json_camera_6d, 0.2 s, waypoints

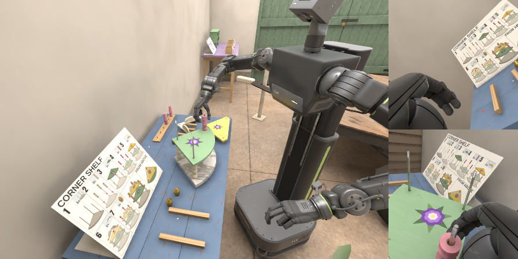R 52 -53 1001, 26 96 14, -89 29 -36, 43, tips 12 11 105, 20 66 106, 5 67 105, -8 34 55, -18 33 50. L 242 274 569, -47 75 47, 88 37 29, 36, tips 13 -15 104, 20 -63 105, 5 -63 105, -9 -34 56, -18 -33 50. Base. Camera 729, -4 -83 -55
{"right": {"position": [0.052, -0.053, 1.001], "rotation": [0.385, 0.030, -0.923, -0.887, 0.291, -0.360], "gripper": 0.043, "thumb": [0.012, 0.011, 0.105], "index": [0.020, 0.066, 0.106], "middle": [0.005, 0.067, 0.105], "ring": [-0.008, 0.034, 0.055], "little": [-0.018, 0.033, 0.050]}, "left": {"position": [0.242, 0.274, 0.569], "rotation": [-0.049, -0.550, 0.834, 0.883, 0.366, 0.293], "gripper": 0.036, "thumb": [0.013, -0.015, 0.104], "index": [0.020, -0.063, 0.105], "middle": [0.005, -0.063, 0.105], "ring": [-0.009, -0.034, 0.056], "little": [-0.018, -0.033, 0.050]}, "base": [0.000, 0.000, 0.000]}

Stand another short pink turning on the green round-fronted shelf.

{"right": {"position": [0.035, -0.097, 1.003], "rotation": [0.384, 0.024, -0.923, -0.886, 0.289, -0.362], "gripper": 0.043, "thumb": [0.013, 0.011, 0.105], "index": [0.020, 0.067, 0.105], "middle": [0.005, 0.067, 0.105], "ring": [-0.008, 0.033, 0.055], "little": [-0.018, 0.033, 0.050]}, "left": {"position": [0.242, 0.273, 0.568], "rotation": [-0.049, -0.549, 0.834, 0.883, 0.366, 0.293], "gripper": 0.036, "thumb": [0.012, -0.015, 0.104], "index": [0.020, -0.063, 0.105], "middle": [0.005, -0.063, 0.105], "ring": [-0.009, -0.034, 0.056], "little": [-0.017, -0.033, 0.050]}, "base": [0.000, 0.000, 0.001]}
